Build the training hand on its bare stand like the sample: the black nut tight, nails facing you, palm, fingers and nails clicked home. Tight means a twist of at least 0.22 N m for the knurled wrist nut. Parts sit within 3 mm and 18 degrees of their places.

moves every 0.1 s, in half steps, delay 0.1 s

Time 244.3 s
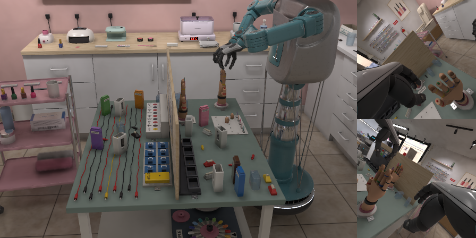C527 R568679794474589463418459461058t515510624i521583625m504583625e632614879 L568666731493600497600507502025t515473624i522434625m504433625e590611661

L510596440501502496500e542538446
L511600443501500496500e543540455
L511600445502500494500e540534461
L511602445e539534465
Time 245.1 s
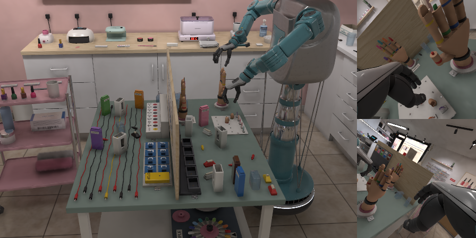C527 R568679794474589463418459461058t515510624i521583625m504583625e632614879 L573706707499600499600501501025t515473624i522434625m504433625e606625642

L504544477
L502522489
L501508496
hold
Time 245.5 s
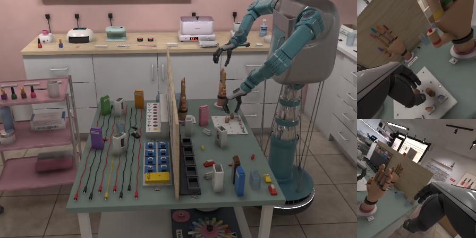C527 R568679794474589463418459461058t515510624i521583625m504583625e632615879 L574715702500600499600500501025t515473624i522434625m504433625e610628641

hold
hold
L502504510500504500500
L504510520500508500500
L506516521501510499500
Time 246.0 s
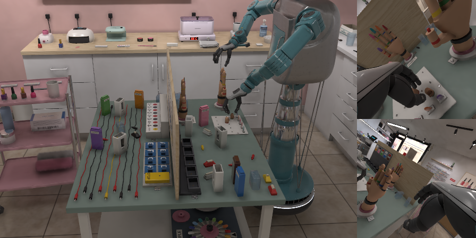C527 R568679794474589463418459461058t515510624i521583625m504583625e632615879 L574716703500600499600500499025t515473624i522434625m504433625e609629641

L505520518501508499500
L503520508
L500516503
L500510500
